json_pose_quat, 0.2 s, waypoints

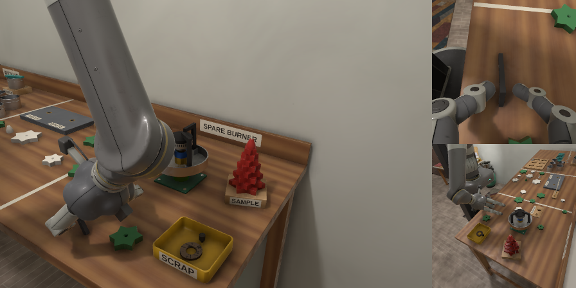R 306 -93 844, 0 65 -76, 99 8 6, 24, tips 0 -25 176, 30 124 157, 0 23 178, -30 124 157. Camera 64 -576 1239, 74 52 -43, 59 -80 5
{"arm": {"position": [0.306, -0.093, 0.844], "rotation": [0.232, -0.629, -0.696, -0.256], "gripper": 0.024, "thumb": [0.000, -0.025, 0.176], "index": [0.030, 0.124, 0.157], "middle": [0.000, 0.023, 0.178], "ring": [-0.030, 0.124, 0.157]}}

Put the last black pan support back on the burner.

{"arm": {"gripper": 0.016, "thumb": [0.000, -0.021, 0.176], "index": [0.030, 0.124, 0.158], "middle": [0.000, 0.018, 0.178]}}
